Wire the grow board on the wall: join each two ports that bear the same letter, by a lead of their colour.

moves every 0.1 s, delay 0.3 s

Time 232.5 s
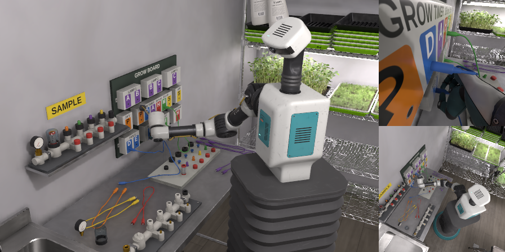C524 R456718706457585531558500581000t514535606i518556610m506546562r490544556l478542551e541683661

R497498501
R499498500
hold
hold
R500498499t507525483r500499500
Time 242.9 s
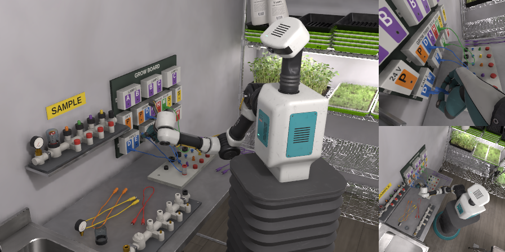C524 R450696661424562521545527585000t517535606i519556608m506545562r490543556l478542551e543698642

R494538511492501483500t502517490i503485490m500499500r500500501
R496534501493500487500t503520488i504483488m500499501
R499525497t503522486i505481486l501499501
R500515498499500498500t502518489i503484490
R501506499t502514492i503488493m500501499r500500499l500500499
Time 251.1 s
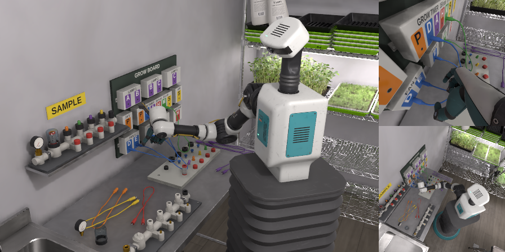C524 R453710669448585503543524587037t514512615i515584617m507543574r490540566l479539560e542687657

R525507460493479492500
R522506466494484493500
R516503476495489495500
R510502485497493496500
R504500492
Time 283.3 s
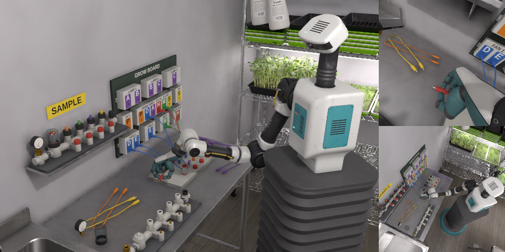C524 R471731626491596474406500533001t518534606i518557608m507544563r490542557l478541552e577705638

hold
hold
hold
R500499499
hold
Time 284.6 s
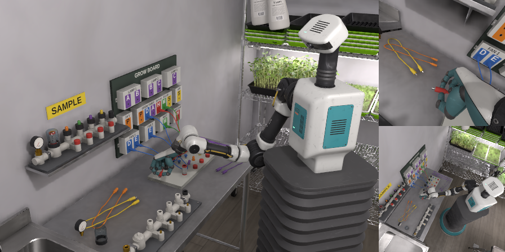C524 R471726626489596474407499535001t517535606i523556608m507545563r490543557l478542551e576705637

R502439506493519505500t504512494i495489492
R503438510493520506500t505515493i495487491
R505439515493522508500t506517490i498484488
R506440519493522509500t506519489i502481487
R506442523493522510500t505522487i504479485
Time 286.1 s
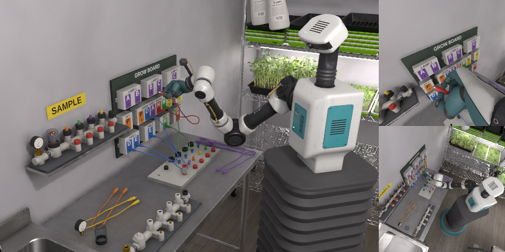C524 R473645656423563488483499599001t519535606i520556608m507546561r490544555l477543550e551686651

hold
hold
R501499498
hold
B501499496
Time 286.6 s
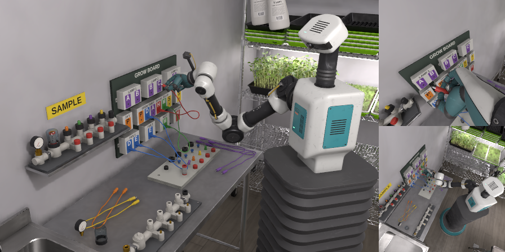C524 R474640660419558492490500599001t519535606i519556608m507546562r490543556l478542550e550683654

B502495486
B504491472
B507486457
B509481444
B511477434
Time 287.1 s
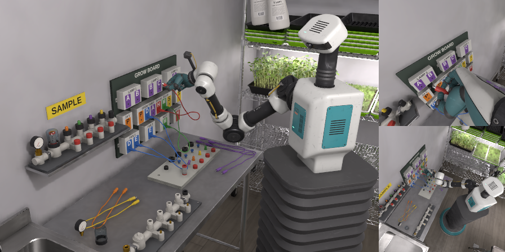C524 R476639663418558494493500600001t519534606i519556608m507546562r490543556l478542550e550683655

B511476428
B511476425
B511476426
B510477431
B509479438
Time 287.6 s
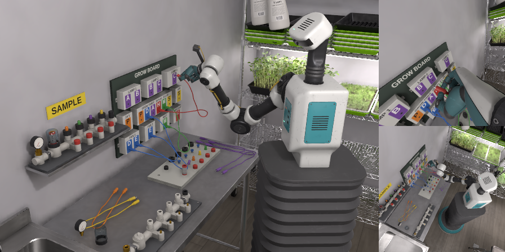C524 R491640703419558512515500599001t519534606i519556608m507546562r490543556l478542550e562683677

B508483448
B506488462
B504492477
hold
hold
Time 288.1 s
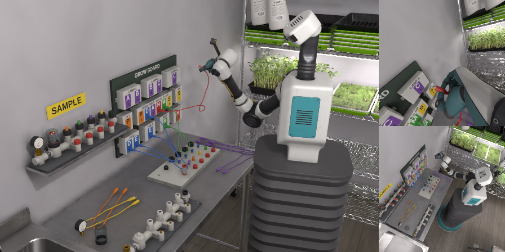C524 R516640737424558530537500593001t519534606i519556608m507546562r490543556l478542550e579683696

hold
hold
hold
hold
hold
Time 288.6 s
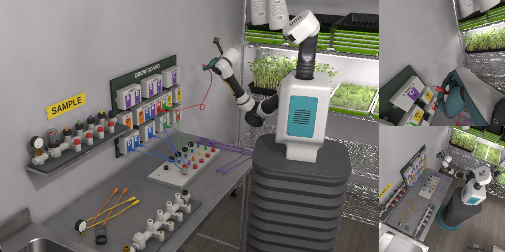C524 R519640740425558532539500592001t519534606i519556608m507546562r490543556l478542550e582683698

hold
R497501500500501500500
R493505505499502500500
R487512513498503499500
R481520520498504498500
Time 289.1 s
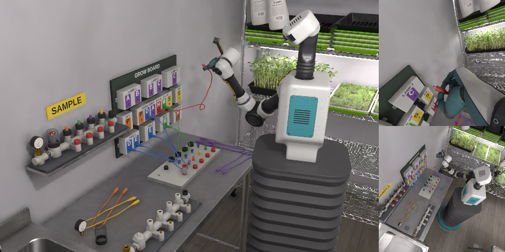C524 R519640740425558532539500592001t519534606i519556608m507546562r490543556l478542550e583683699

R477529525498505496500
R475535526498505495500t501513494i503487492l500500501
R476540524498504495500t501515492i503485490m500499500
R478543521497503495500t501518490i504483488
R481546517497502494500t502520489i505481486
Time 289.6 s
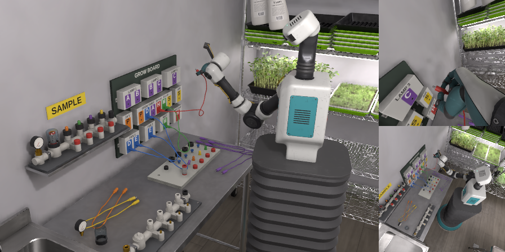C524 R511651750430562535545501589001t519534606i519556608m507546562r490543556l478542550e580685696

R483548513497502493500t503522487i505479484
R486550509497501492500t503523485i505477482
R487551506497501493500
R490552504496501493500
R492553501496501493500t503521487i505479484
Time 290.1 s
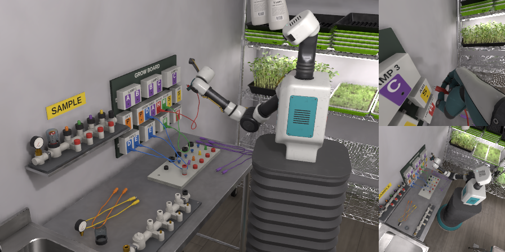C524 R500676761439572534549501587000t518535606i519556608m507545562r490544556l478542551e576687690

R494552499496502493500t502517491i504482487
R495552496496503494500
R496544494498504496500t501513494i503486491m500501499r500500499l501500499
R497537493499505497500t502512494
R498525495t501511495i502488493
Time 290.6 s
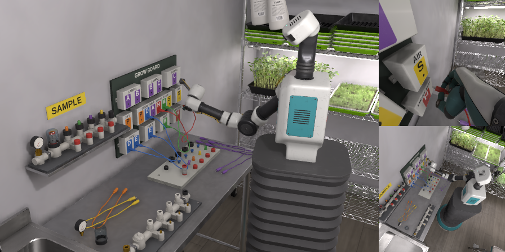C524 R496705762450581530552500586000t518535606i519556608m507545562r490544556l478542551e572689684

R499515498m500500501
R501506499i501488492l500500501
R501501498
hold
hold
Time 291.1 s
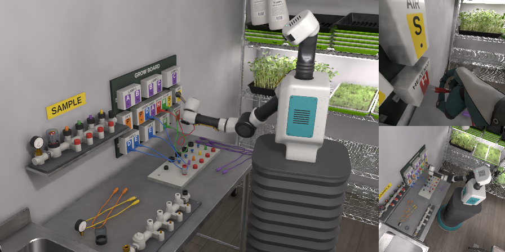C524 R494721760454583531556500583001t516535606i523555608m507546562r490543555l478542550e569689680

hold
R501497499t504512494r499500500
hold
R501497499
hold
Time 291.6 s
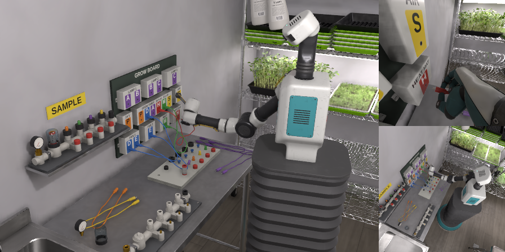C524 R494721760454583531556500583001t517534606i519556608m507546563r490543555l478542551e569689679

hold
R499498501500501500500
R497499503
R494499504500501501500
R493499505
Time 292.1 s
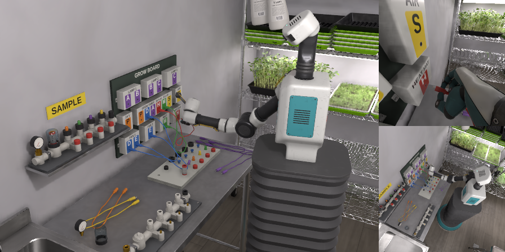C524 R494721760454583531556500583002t519534606i519556608m507546563r489543555l478542551e569689680

R493499504
R494498503
R496497501
R498495500t501513493
R498494499t502516492i503485490
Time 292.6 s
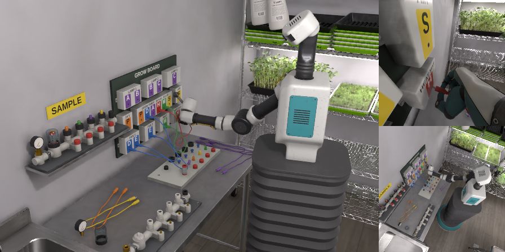C524 R491722763454583531557500582002t519534606i519556608m507546563r489543555l478542551e565686680

R498494499t503518490i504483488
R498494499t503520489i504481487
R498494499t504522487i505480485
R498493498t504524485i505478483
R499494498
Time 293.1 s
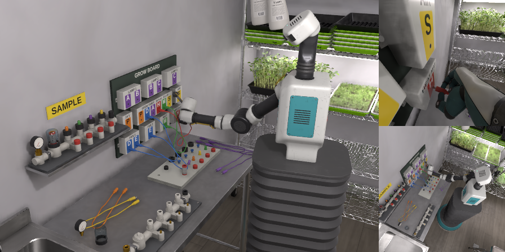C524 R490721763454583531557500582001t518535606i519556608m507546563r489543555l478542551e563684681

R499494499
R499493500
R499492500
R499492500
R498493500
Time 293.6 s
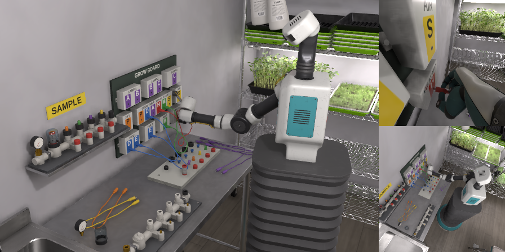C524 R490720763454583531557500582000t517535606i519556608m507546563r489543555l478542551e563684680

R497495500
R497495500501500501500
hold
hold
hold
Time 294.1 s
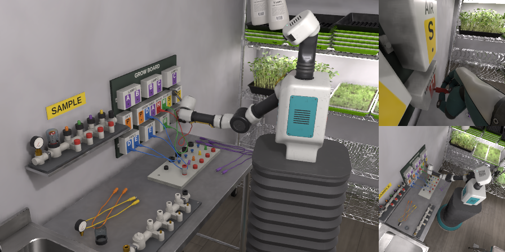C524 R490719763455584531557500582000t516536606i519556608m507546563r489543555l478542551e563684681

R497494498502506502500
R496493497503511503500
R496493497503509503500t505524484i505477483
hold
R497494500
R497494500500500501500
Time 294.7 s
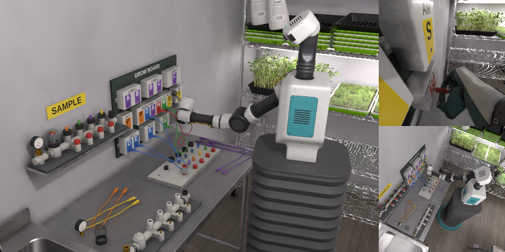C524 R489719763456582536564500577000t515536606i519556608m507546563r489543555l478542551e560682680

R497494500
hold
hold
hold
R497494500501498500500
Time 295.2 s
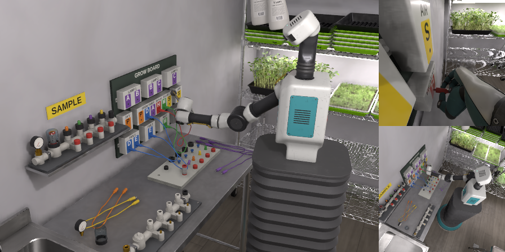C524 R489719763456581538566500575000t515536606i519556608m507546563r489543555l478542551e559681679

R495494502
R492494503
R490493504
R490494503
R490494503501498503500
R491495502502496503500
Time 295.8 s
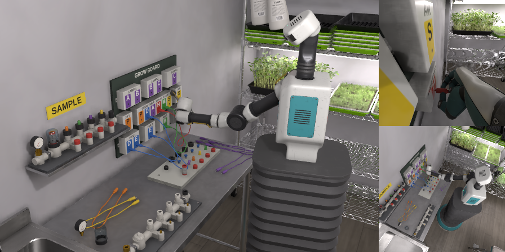C524 R489719764457582538566500575000t513536606i519556608m507546563r489543555l478542551e558680680

R491495502501497501500
R490494502499499498500
R490494501499502498500
R491494499500504500500
R492494499501503503500
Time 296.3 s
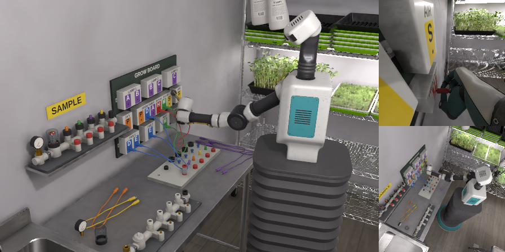C524 R488719765455581538564500577000t511537605i519556608m507546563r489543556l478542551e559680680

R493495499502501504500
R493495500501498502500
R493494500500497500500
R495494499500497499500
R497494498
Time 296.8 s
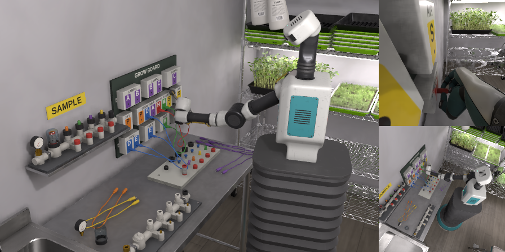C524 R487719765456580540567500574000t511537605i519556608m507546563r489543556l478542551e556678680

R498494498
hold
R497494498
hold
hold
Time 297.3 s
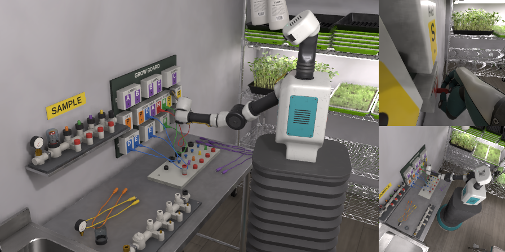C524 R488719764456581538565500576000t512537605i519556608m507546563r489543556l478542551e557679680

R498496499t507517490i503483488m500499503r500499502l500499501
R500497499t506504497i501496496m500499506r501498505l501499503
R500497500t505495502i499507500m500499509r501496507l501497506
R500497500t505493502i499508500r500498508l501498507
R503494499t504493502i498507500r500499507
R507493496t501497500i499503500m499500504r500501506
R512488493t500500499r500501504
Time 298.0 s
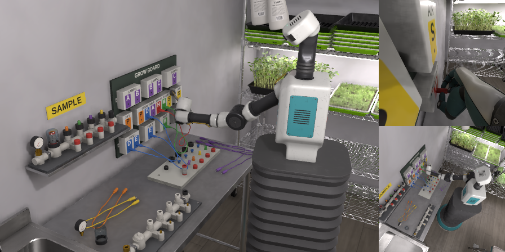C524 R487719764455581538565500576004t516533606i519560608m507544570r490540561l478539555e558680680

R515483491i500499500r500501500
R516481490r500500498
R516482490
R512485492
R508489494
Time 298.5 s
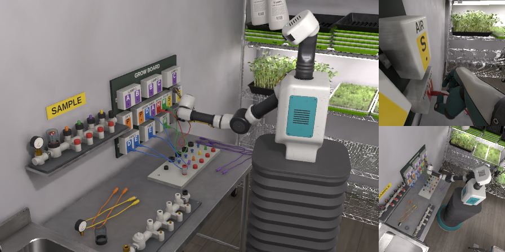C524 R492714762455581538565500576010t518529607i517565608m506544574r490541568l479539559e563684680

R504494497
hold
hold
R501498498
hold
